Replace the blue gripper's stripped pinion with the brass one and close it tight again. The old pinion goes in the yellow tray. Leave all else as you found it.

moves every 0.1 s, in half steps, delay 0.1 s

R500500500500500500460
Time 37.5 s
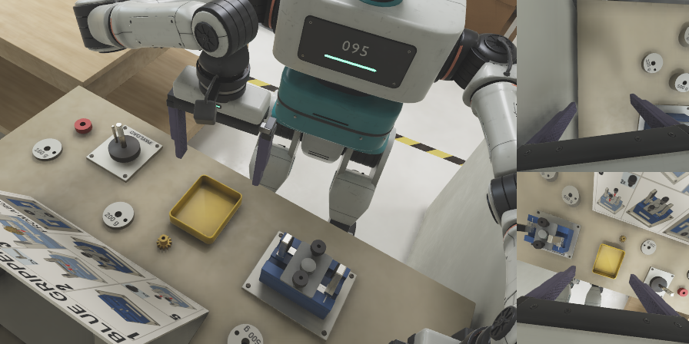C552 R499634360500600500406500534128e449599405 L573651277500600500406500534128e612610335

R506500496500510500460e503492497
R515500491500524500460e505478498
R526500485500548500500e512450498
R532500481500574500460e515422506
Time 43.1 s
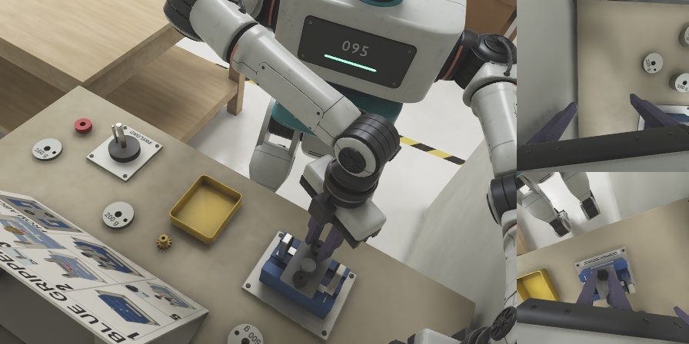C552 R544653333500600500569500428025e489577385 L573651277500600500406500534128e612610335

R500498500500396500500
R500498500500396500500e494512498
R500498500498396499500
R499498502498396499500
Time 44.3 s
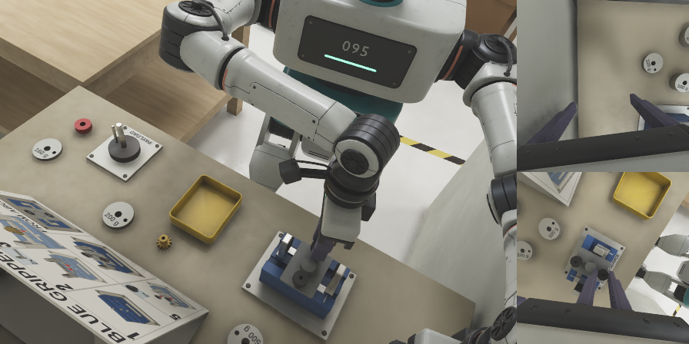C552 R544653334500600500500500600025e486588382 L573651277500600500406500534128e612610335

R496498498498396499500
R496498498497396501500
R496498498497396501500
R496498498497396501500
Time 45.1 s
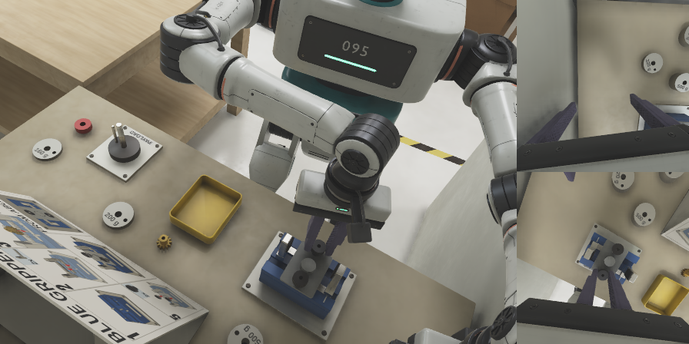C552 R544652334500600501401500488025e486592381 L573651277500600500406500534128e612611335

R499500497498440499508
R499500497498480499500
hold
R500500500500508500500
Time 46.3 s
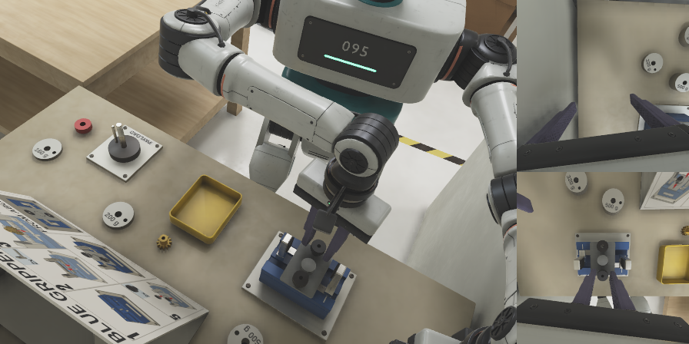C552 R544652333500600500437500578033e486589382 L573651277500600500406500534128e612611335

R500500500500608500500
R500500500501610498500
R500500500501610498500
R500500500500610500500e502480505
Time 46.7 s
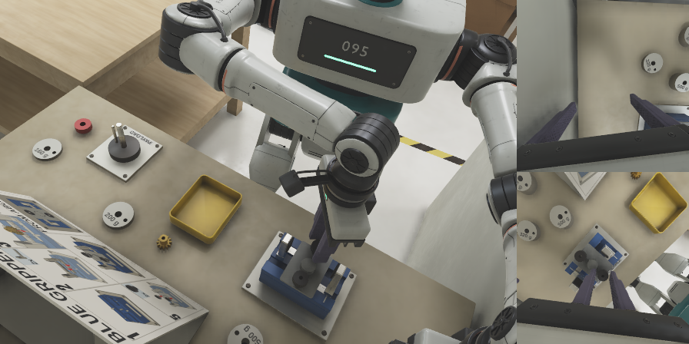C552 R544652333500600500515500599033e486586382 L573651277500600500406500534128e612611335

R500500500500610500500
R500500500500608500500
R500500500500608500500
R500500500501610498500
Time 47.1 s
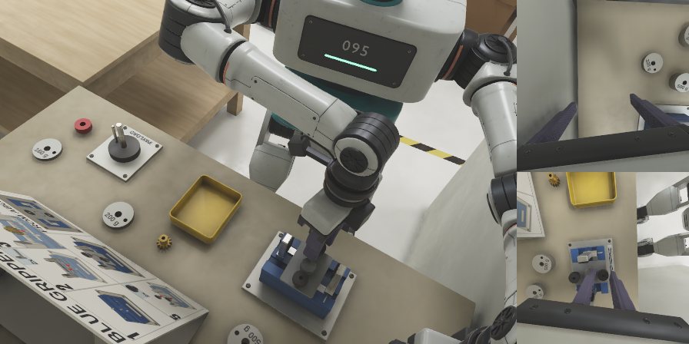C552 R543652333500600500583500555033e487583383 L573651277500600500406500534128e612610335

R500498500501610498500
R500500500500610500500e508478506
R500500500500608500500
R500500500502608501500
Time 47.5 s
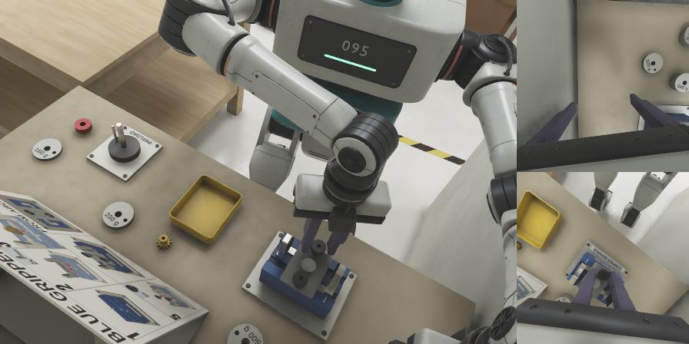C552 R544652333500600499597500475033e488578384 L573651277500600500406500534128e612611335

R500500500502610501500
R500500500500610500500
R500500500500610500500
R500500500500610500500e513474510
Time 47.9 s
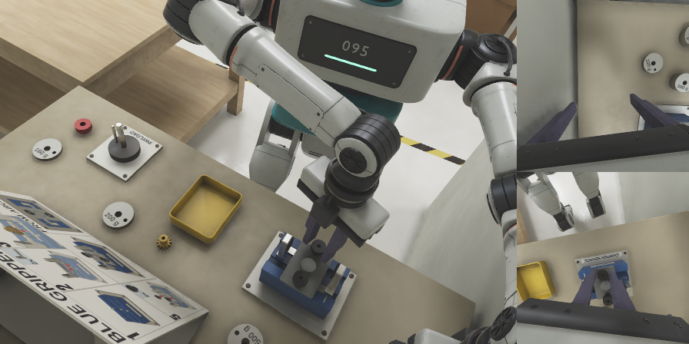C552 R544652333500600500547500412033e490574385 L573651277500600500406500534128e612610335

R500500500500608500500
R500498500501600498500
R500500500501562498500
R500500500500522500500
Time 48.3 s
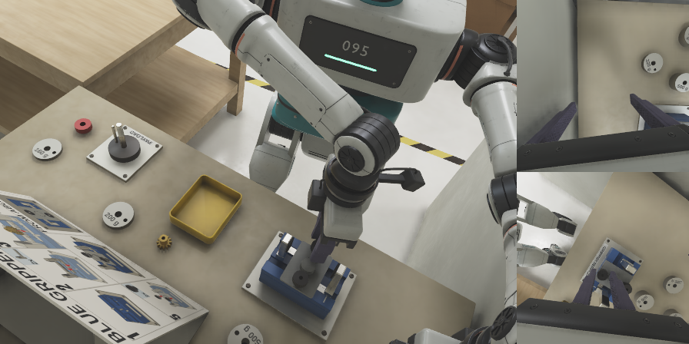C552 R543652333501600500471500404033e493570387 L573651277500600500406500534128e612610335

hold
R500500500500500500467
R500500500
hold
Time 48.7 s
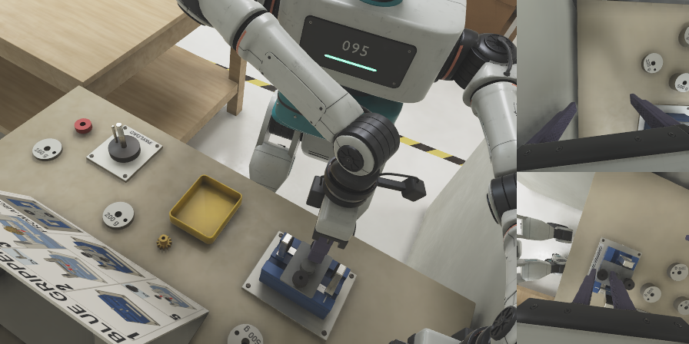C552 R544652333500600500469500405031e493570387 L573651277500600500406500534128e612610335

hold
hold
hold
R501500498500454500500
R501500498500408500500
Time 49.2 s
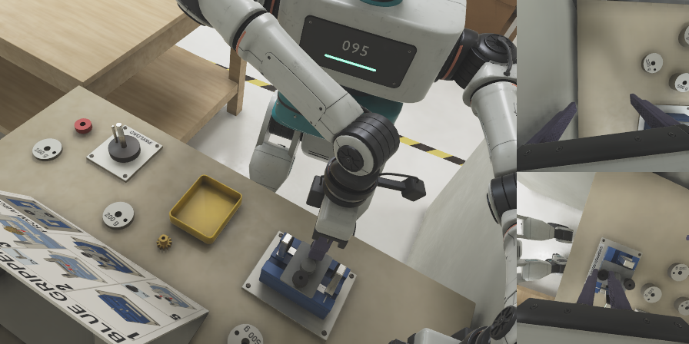C552 R544652334500600500482500402024e492571387 L573651277500600500406500534128e612610335

R500500500500392500500
R500500500500390500500
R500500500498390499500
R500500500498390499500
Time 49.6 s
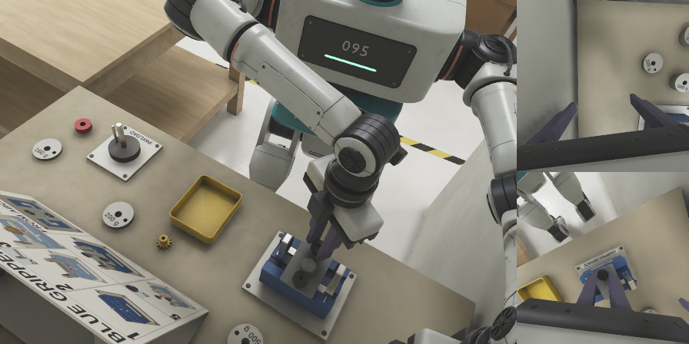C552 R544652333500600500561500420024e490576385 L573651277500600500406500534128e612610335

R500500500498390499500
R500500500498390499500
R500500500498390499500
R498500499498390499500e495512496
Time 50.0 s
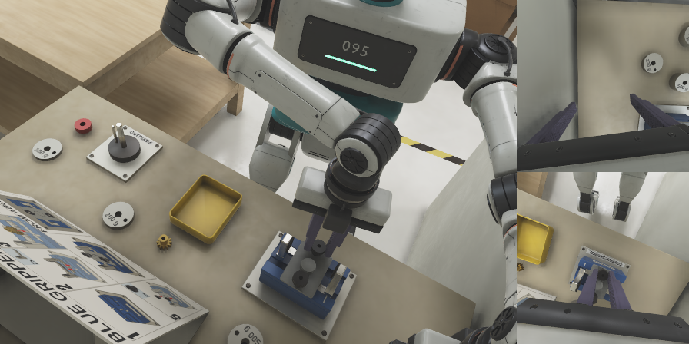C552 R544652333500600500600500492024e488581384 L573651277500600500406500534128e612610335

R498500499500392500500
R498500499500392500500
R498500499500390500500
R498500499500390500500
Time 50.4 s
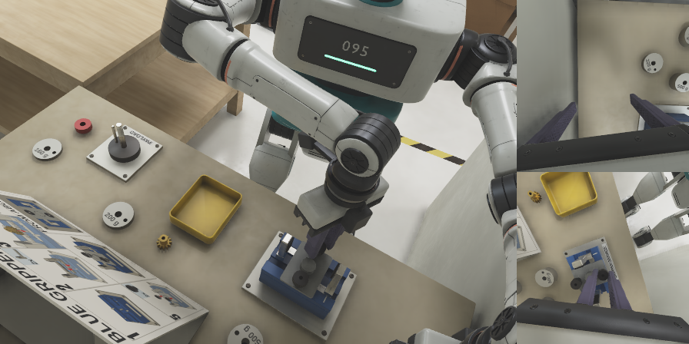C552 R544652333500600500573500568024e487584383 L573651277500600500406500534128e612611335

R498500499498392499500
R498500499498390499500
R498500499500390500500
R498500499499392502500
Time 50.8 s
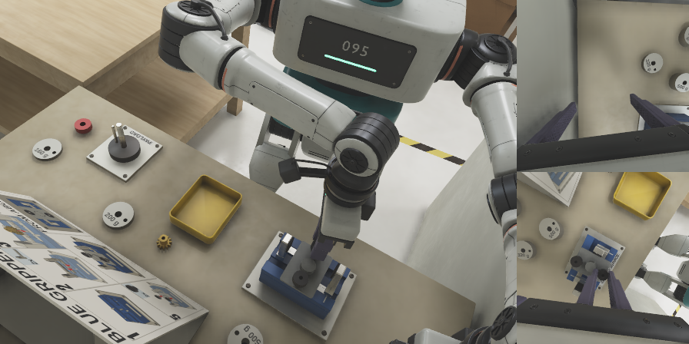C552 R544652334501600500499500600024e486587382 L573651277500600500406500534128e612611335

R496500498497392501500
R496500498497390501500
R496500498497390501500e498504499
R496500498498390499500
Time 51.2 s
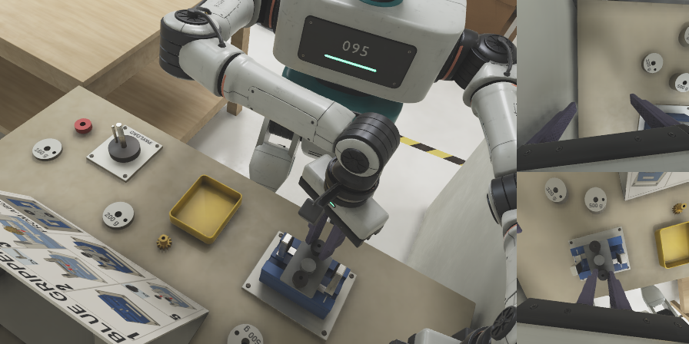C552 R544652334500600500425500567024e486590381 L573651277500600500406500534128e612611335

R496500498498390499500
R498500499497392501500
R499500497497392501500
R499500497500398500515
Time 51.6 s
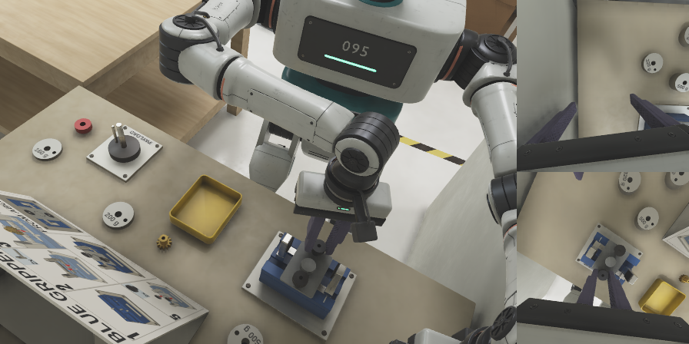C552 R544652334500600500401500490024e485592381 L573651277500600500406500534128e612611335

R499500497500436500509
hold
hold
R500500500500508500500
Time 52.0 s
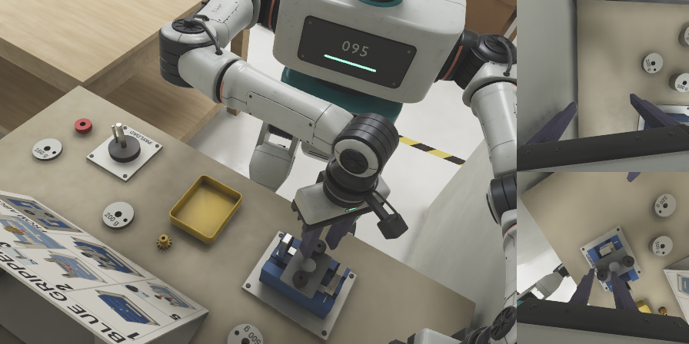C552 R543652333500600500407500463033e486593381 L573651277500600500406500534128e612611335

R500500500500546500500
R500500500500586500500
R502500501500606500500
R502500501500610500500
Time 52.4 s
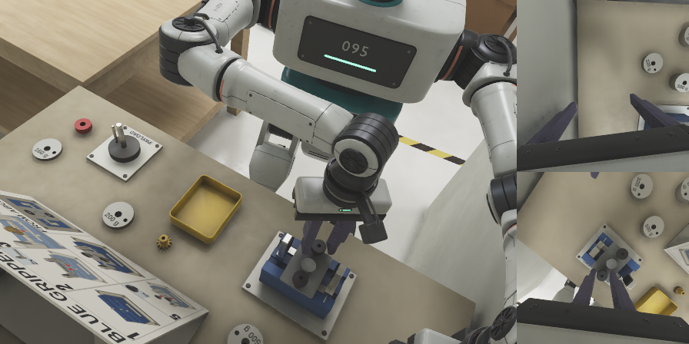C552 R543652333500600500401500516033e485592381 L573651277500600500406500534128e612611335

R502500501500610500500e500482504
R500500500500608500500
R499500502501608498500
R500500500501610498500
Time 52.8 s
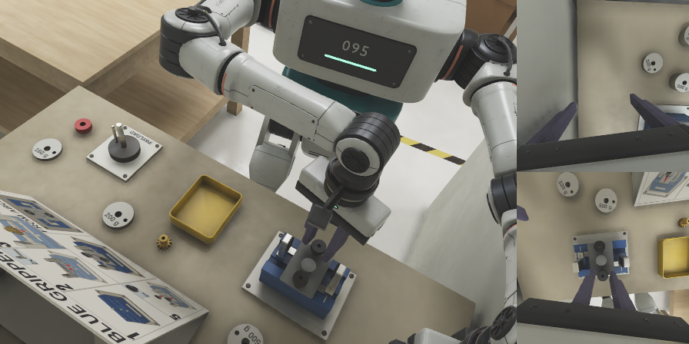C552 R544652333500600500445500584033e486589382 L573651277500600500406500534128e612610335

R500498500500610500500
R502500501500610500500
R500500500501610498500
R498500499501608498500
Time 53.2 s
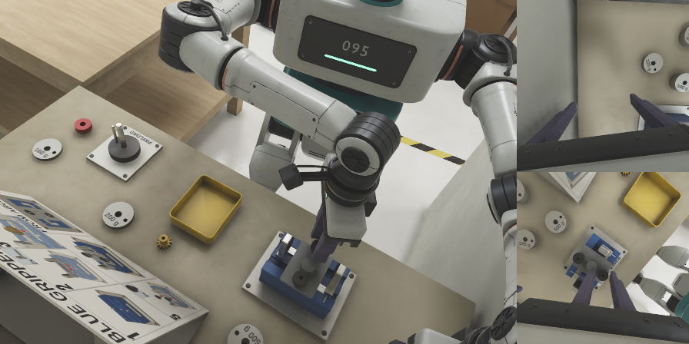C552 R544652333500600500526500597033e486586382 L573651277500600500406500534128e612610335

R500500500500608500500e505480504
R500500500500610500500
R500500500500610500500
R500500500501610498500
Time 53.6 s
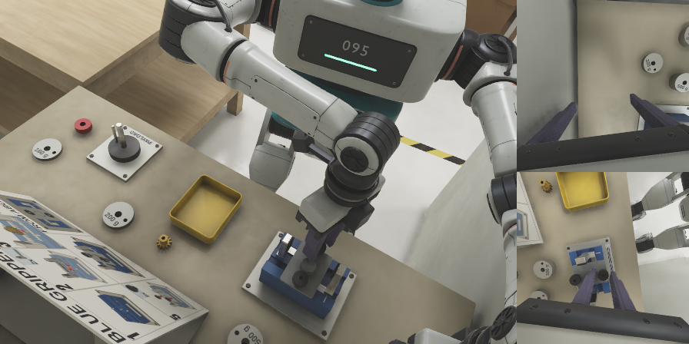C552 R543652333500600500589500546033e487583383 L573651277500600500406500534128e612610335

R502498501501610498500
R500500500502608501500
R500500500500608500500
R500500500500610500500e510474508
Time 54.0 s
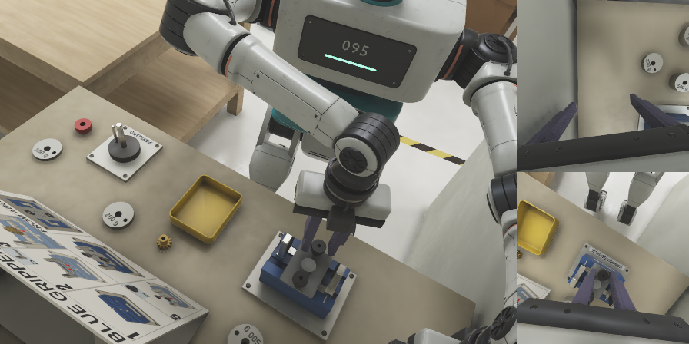C552 R544652333500600500594500466033e488579384 L573651277500600500406500534128e612610335

R498500499500610500500
R500500500500608500500
R500500500500608500500
R500500500503610499500
